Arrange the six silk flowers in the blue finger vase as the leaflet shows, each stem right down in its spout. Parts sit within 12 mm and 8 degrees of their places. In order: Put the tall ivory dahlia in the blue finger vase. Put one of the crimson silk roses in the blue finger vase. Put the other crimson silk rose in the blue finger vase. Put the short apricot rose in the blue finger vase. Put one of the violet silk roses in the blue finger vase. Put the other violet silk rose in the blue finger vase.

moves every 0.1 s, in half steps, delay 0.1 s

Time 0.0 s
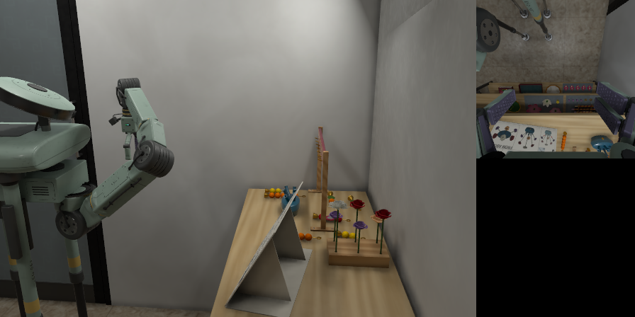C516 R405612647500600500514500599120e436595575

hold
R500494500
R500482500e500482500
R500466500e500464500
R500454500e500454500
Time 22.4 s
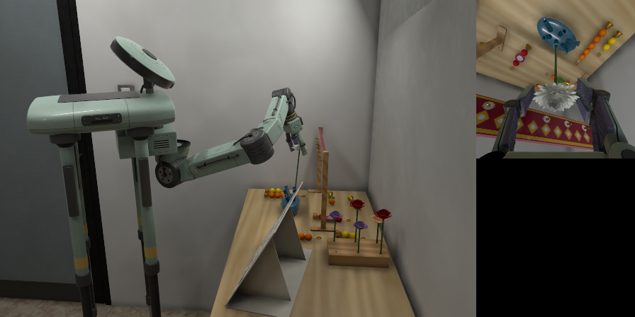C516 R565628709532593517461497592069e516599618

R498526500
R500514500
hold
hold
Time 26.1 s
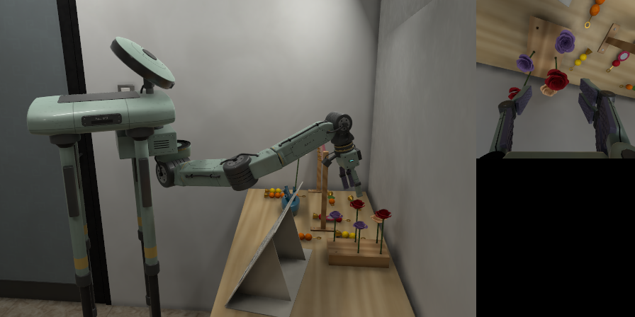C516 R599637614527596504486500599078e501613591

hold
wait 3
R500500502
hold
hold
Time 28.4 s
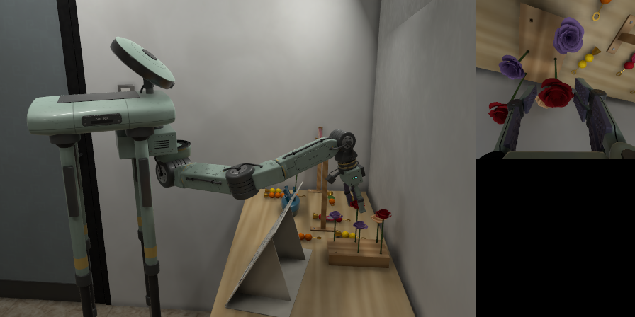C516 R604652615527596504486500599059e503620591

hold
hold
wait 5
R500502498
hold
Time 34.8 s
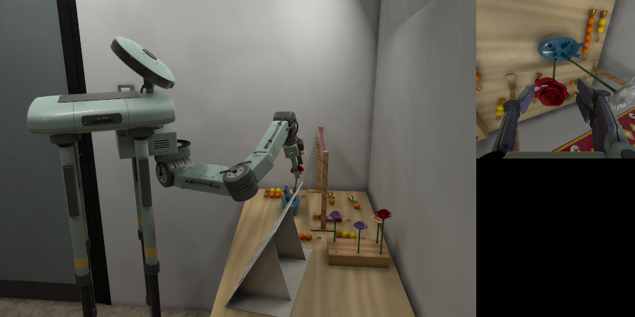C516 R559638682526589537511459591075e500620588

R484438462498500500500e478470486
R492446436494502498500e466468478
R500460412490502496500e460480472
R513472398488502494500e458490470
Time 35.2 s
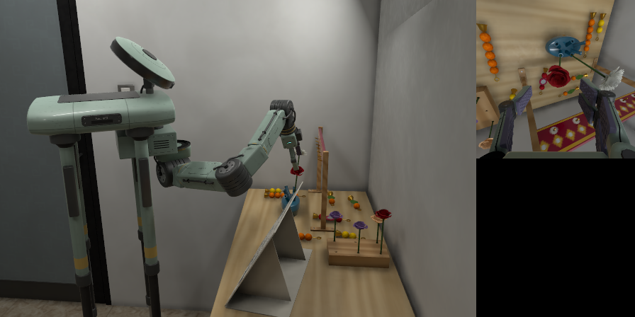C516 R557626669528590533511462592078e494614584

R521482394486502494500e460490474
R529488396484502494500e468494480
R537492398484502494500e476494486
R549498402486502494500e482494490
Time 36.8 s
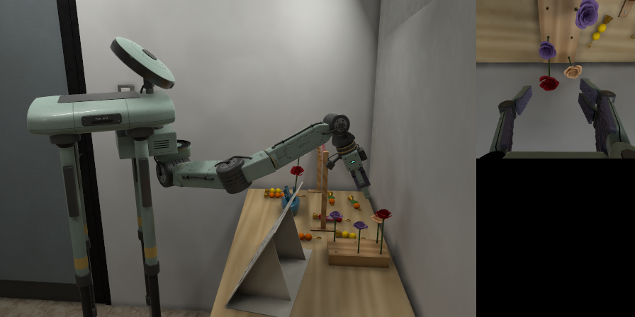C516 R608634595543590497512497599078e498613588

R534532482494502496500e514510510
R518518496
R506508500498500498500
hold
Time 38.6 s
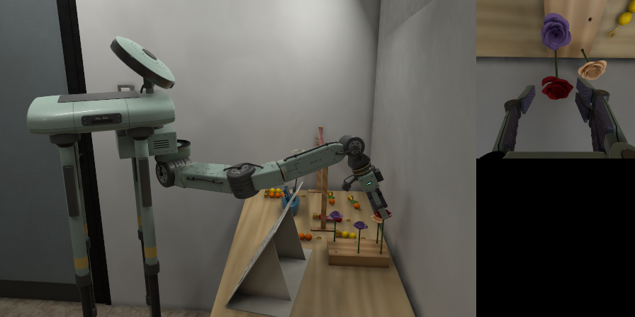C516 R618649592545589495513500599068e504620592

R512522498
R506512500
hold
hold
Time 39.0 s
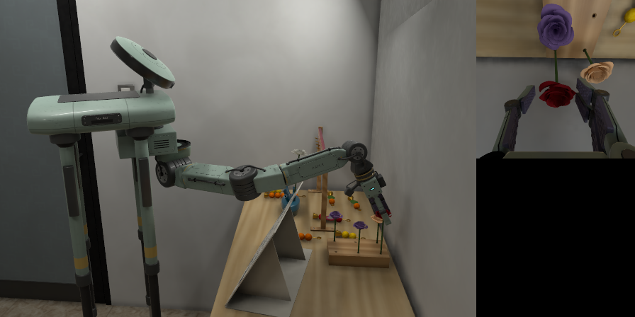C516 R620653592545589495512500599068e506622593

R500500498500500500480
hold
hold
hold
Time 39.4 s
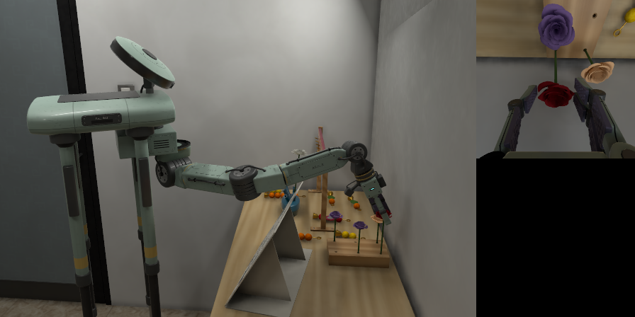C516 R620653592545589495512500599059e505622593

hold
hold
hold
hold
R500486500
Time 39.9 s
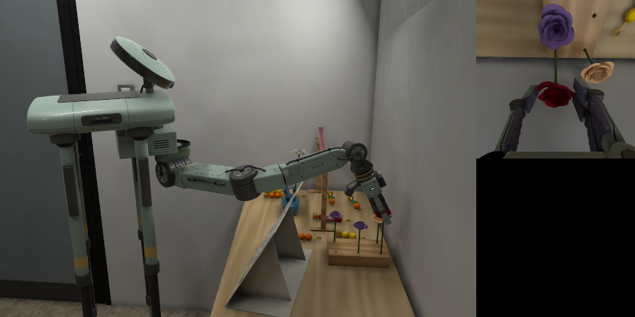C516 R620653592545589495513500599058e505622593

R500470500
R500458500e504470510
R500454502
R500460500
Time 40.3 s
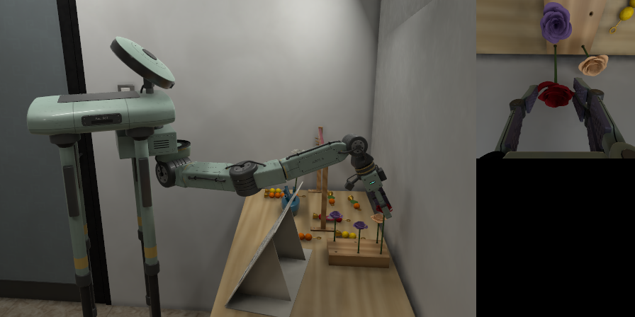C516 R620646592545589495513500599058e506619594

R500470500
R500486500
hold
hold
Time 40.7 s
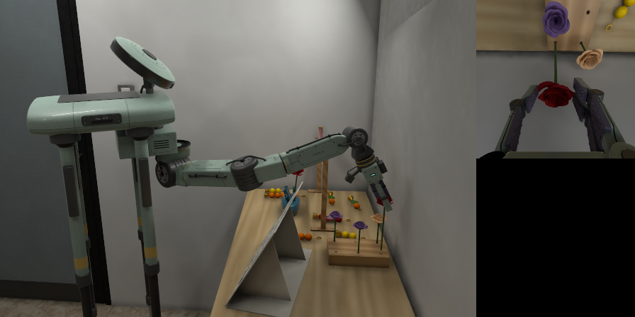C516 R620641592545589495513500599058e507615596

hold
R496480506500498500500
R490456514500496500500
R476434532500494500500
R464428548500492500500e476466488
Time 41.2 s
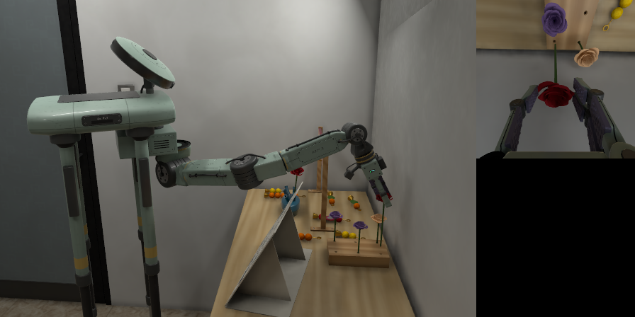C516 R619635594545589496511500599058e506611596

R454430558500490500500e470466482
R446436566502488500500
R438444572502488502500
R434452572502488504500
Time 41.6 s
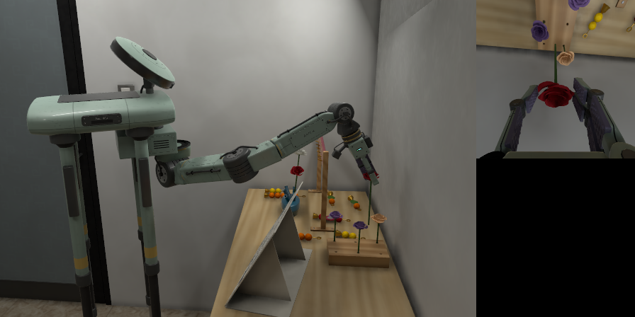C516 R608620608546589499503500600058e500605592

R428458574502486504500e470480482
R424464574502486504500
R424470572500486504500
R422476576500484506500e482488490
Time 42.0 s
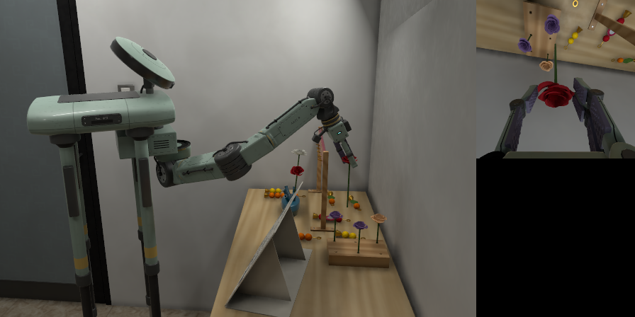C516 R594612622545589503494499600058e495603589

R420484578500484506500e486486494
R420488578498484506500e488488496
R424494580498482508500e496494500
R426500584498482508500e502490506
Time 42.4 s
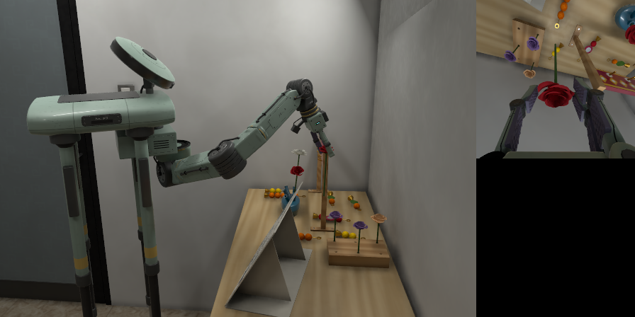C516 R575607640542591507481501598058e491600587

R430506586498482506500e506492508
R432510588498482506500e512492514
R437512592498482506500e518490520
R441516596496482506500e526488528
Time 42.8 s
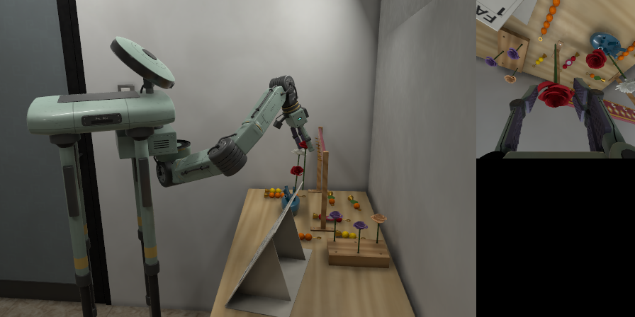C516 R560609659537592510469502595058e493597589

R447520598496482506500e532488534
R453522600496482506500e536486542
R463522602496482504500e540486550
R471522606496480504500e544486560
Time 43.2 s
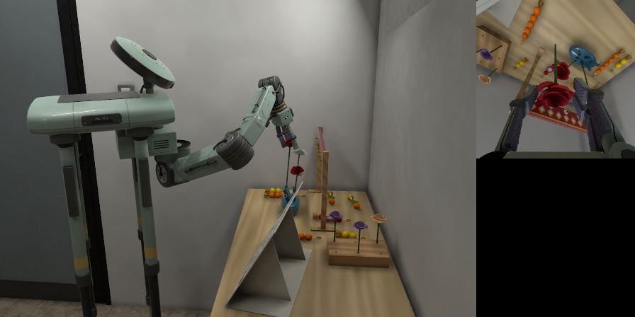C516 R549613680532594511456505590058e501594599

R483520606496480504500e546484570
R493518608496482504500e548486578
R503518610496482502500e548488588
R515516606496482502500e541492592
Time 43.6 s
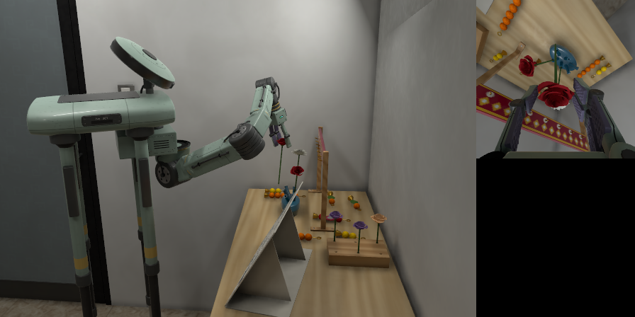C516 R546617700528595512445506583058e509591612

R527516602494482502500e537496598
R537516600492482502500e535500606
R549516594490482504500e529502610
R560520586486482506500
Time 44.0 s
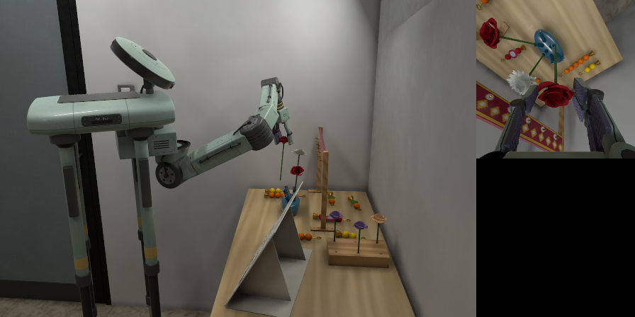C516 R552621726523597509433509574058e519590640

R568528570484482506500
R568536554482482506500
R550538526486486504500
R528536506492490502500
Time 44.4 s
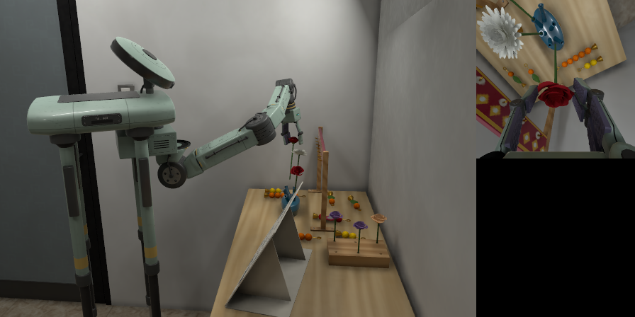C516 R564626739517599500424513564058e521593659

R512522496
hold
hold
hold
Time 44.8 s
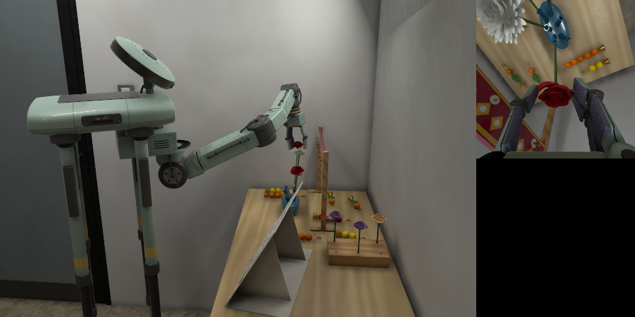C516 R568631740516599498421514560058e522596662

R500508494
R500516488e502498486
R500520488
R496520490
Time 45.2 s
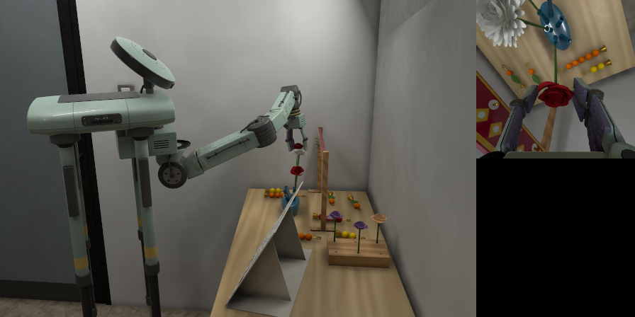C516 R568634738517599498421515560058e523596660

R496526488
R496530488498500502500
R496530488
R496526488
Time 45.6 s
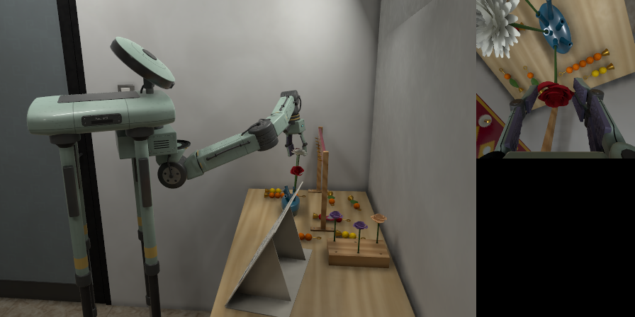C516 R567639736516599497421514560058e524599657

R498516492
hold
hold
hold
R500498500500500500515
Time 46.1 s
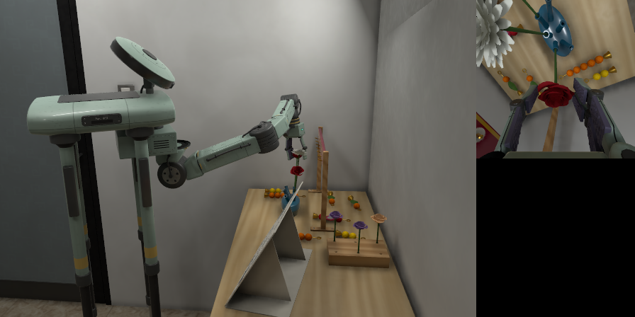C516 R567642735516599497421514560058e524600655

R500500500500500500511
R500500500
hold
hold
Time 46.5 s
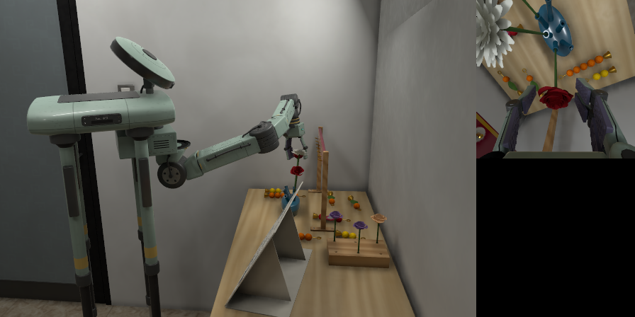C516 R567642735516599497421514560069e524600655

hold
hold
hold
R496478500500500500504
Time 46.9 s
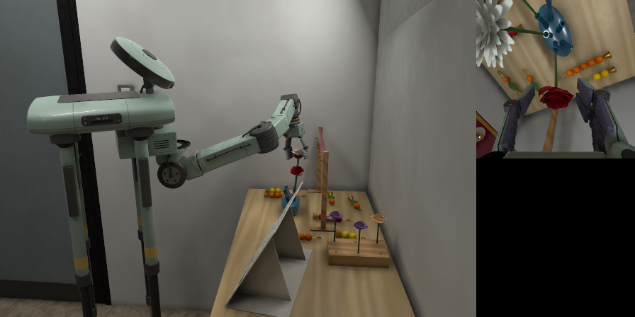C516 R567642735516599497421514560069e524600655

R492456500500500498506
R490438500502504498500e486466504
R490432494504508498500e484460498
R492434472506518492500
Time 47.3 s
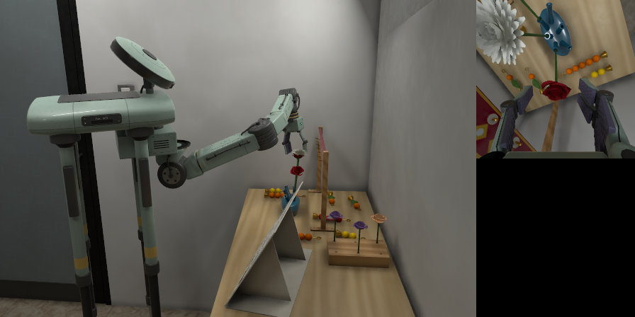C516 R565634735517599497422515561075e523596655

R494444448508526488500
R500456432510530486500
R508462426510532486500
R514464416512534486500
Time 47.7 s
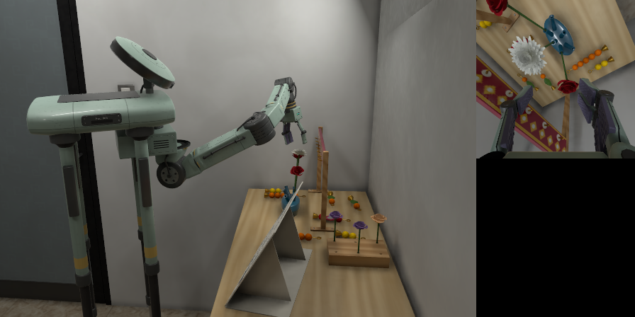C516 R565620723526597500438517576075e518589640

R520464410512532488500e482502422
R527464404510530488500e482506428
R531464404508528488500e476502432
R535466408508526488500e472496440
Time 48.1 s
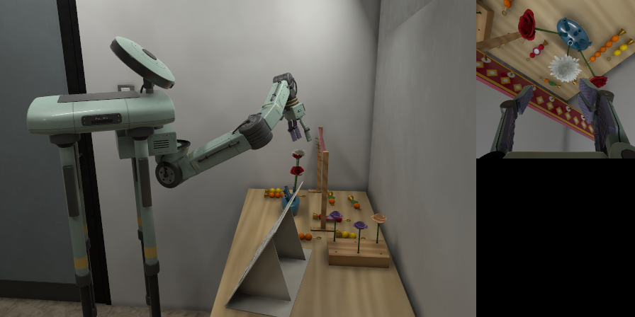C516 R569613705535594501457515589075e515589627

R541468406508526488500e472496446
R545470408508524490500e474498454
R549470408506524490500e476500460
R553476408506522490500e480502464
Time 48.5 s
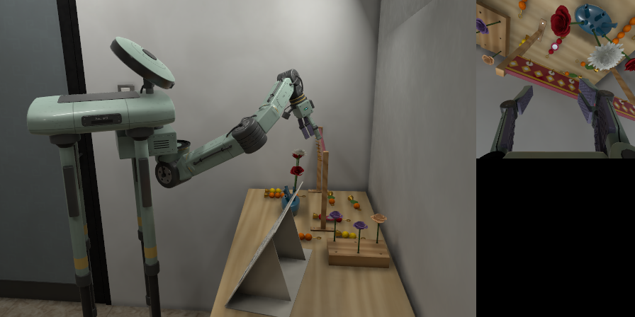C516 R577606685543591500476511596075e509589615

R554484410506520492500e482506466
R557494406506518492500e484512466
R553504408504516492500e484516466
R549520408504516492500e486524462
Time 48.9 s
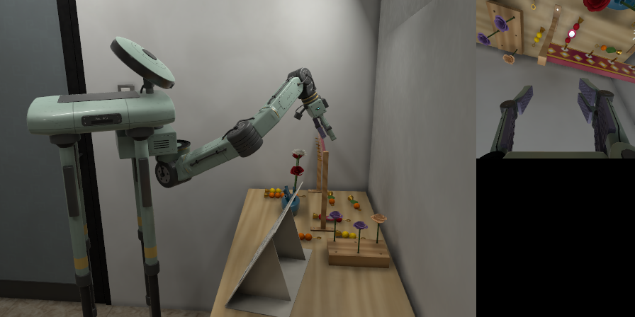C516 R589602666548588498491507599075e505590608

R542534412504514492500e486532460
R538548416504512494500e486538458
R534558416504510494500e484542456
R528564422502508496500e482544458
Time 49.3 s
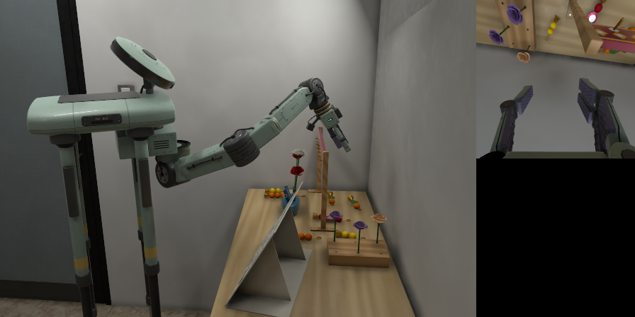C516 R599609646552585496502504600075e502596599

R522572424502508496500e484548460
R520574428502506496500e484550462
R520580428500504498500e484550466
R522582434500504498500e482548470
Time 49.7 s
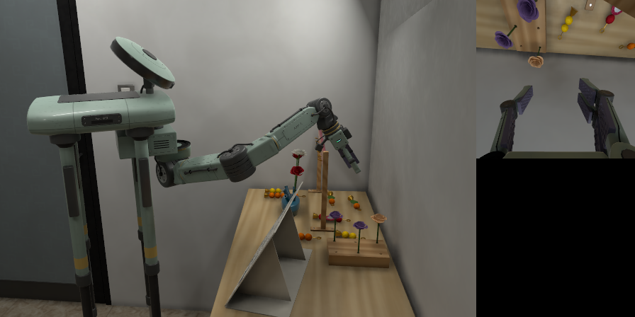C516 R605626627554584494508502600075e498609589

R522582442502504498500e486546476
R526584448502504498500
R530578460502504498500
R526558478500504498500
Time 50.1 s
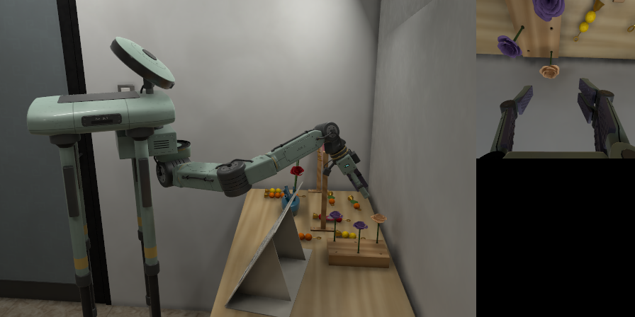C516 R610644615555583494511500599075e497620585

R520540490
R512518498
hold
hold
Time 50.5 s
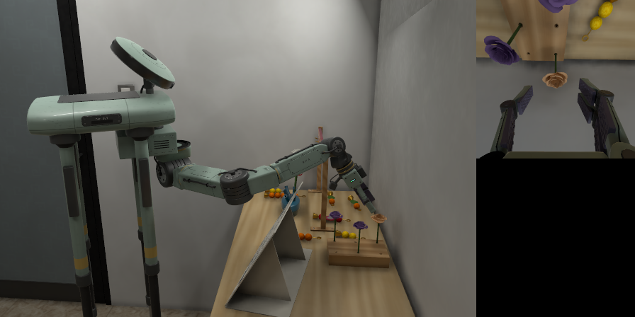C516 R614652613555583493512500599075e498623586

hold
Re494478498
Re488450498
Re484434500
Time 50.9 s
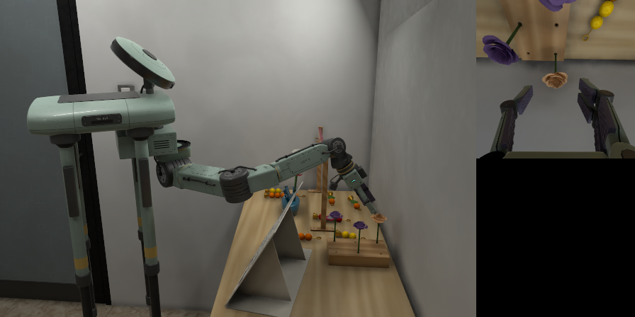C516 R614652613555583493513501599075e497618586

Re486430506
Re486432510
Re488436514
Re490434520
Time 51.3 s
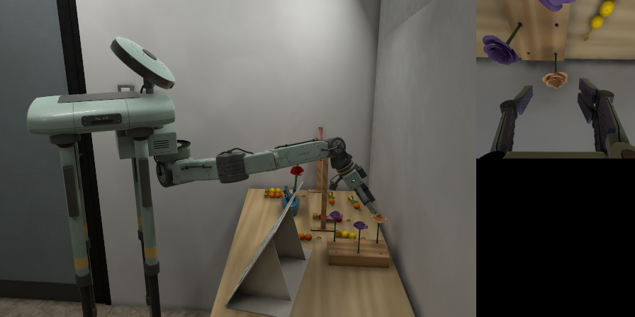C516 R614652613555583492513501599075e495607587

Re492434526
Re494440528
hold
hold
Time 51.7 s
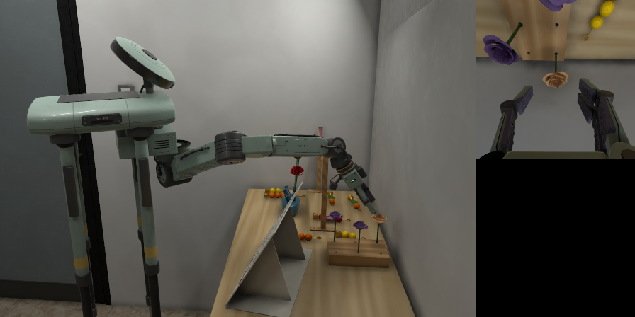C516 R614651613555583492513501599075e493593592

hold
hold
R502502500
R508512498
R516526498502500498490e514536492
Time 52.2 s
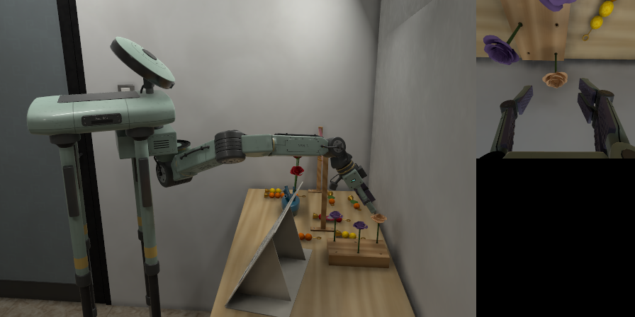C516 R614652613555583493512500599075e494593593

R524536496e520554488
R526540496e524554494
R524536496e524540502
R520532498e518530504
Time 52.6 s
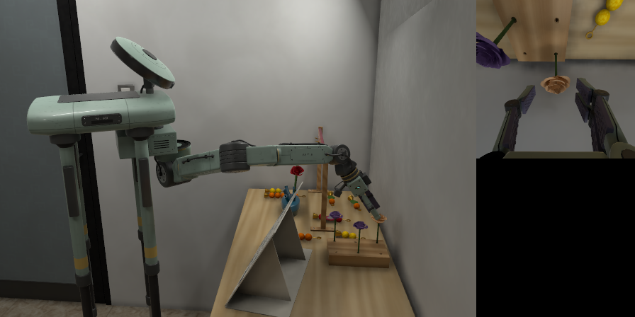C516 R619660612556583494512499599065e499604592

R516524496
R512518498
R508510500
hold
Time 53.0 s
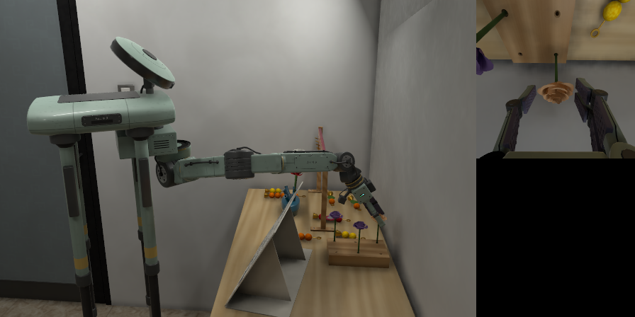C516 R622665612556583494512499599065e501607593

hold
R498500500500500500479
hold
hold
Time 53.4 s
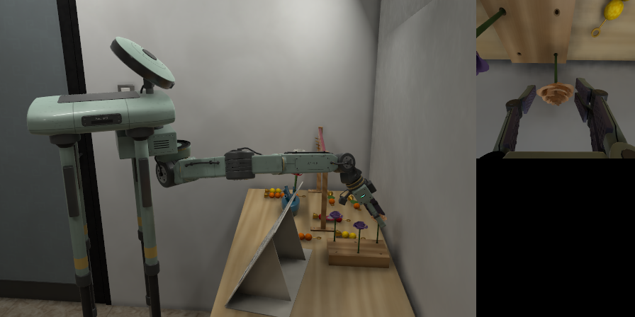C516 R623665612556583493512500599062e501607592

hold
hold
hold
hold
